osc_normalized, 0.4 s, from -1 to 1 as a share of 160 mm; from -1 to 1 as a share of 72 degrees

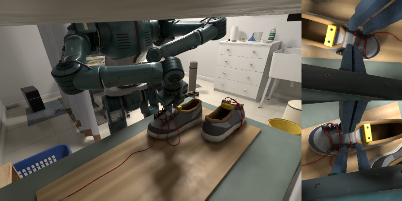R 410 -5 141, -38 32 -87, -1 94 35, 20. L 359 1 134, 37 0 -93, 2 -100 0, 2. Base. Camera 832 -354 447, -77 46 -45, 53 85 -6

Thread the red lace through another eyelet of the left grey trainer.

[-0.084, 0.023, -0.047, 0.000, 0.000, 0.000, 0.77, 0.000, 0.000, 0.000, 0.000, 0.000, 0.000, 1.00, 0.000, 0.000, 0.000]
